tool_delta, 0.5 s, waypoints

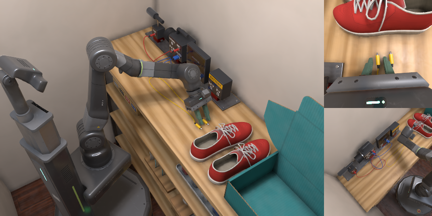R 149 1094 943, 31 86 -40, -80 0 -60, 30. Camera 1110, -2 73 68, 100 3 0

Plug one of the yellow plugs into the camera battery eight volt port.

R499500501500499499470
